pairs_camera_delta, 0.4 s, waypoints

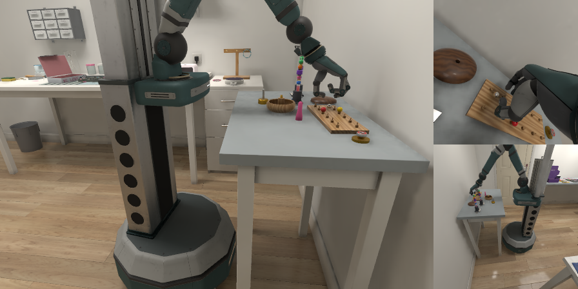R 365 -147 812, 2 93 37, 97 7 -22, 13, tips 17 27 106, 17 67 108, 6 43 75. Base. Camera 1033, -3 -92 -39

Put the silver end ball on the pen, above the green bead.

position x=+9 y=+31 z=+16 rotation rx=-3.0 ry=-4.0 rz=-1.3 grip=+1 thumb thumb_x=+0 thumb_y=+0 thumb_z=+0 index index_x=+0 index_y=+0 index_z=+0 middle middle_x=-1 middle_y=+0 middle_z=+0 | base forward=+0 left=+0 turn_left=+0.0
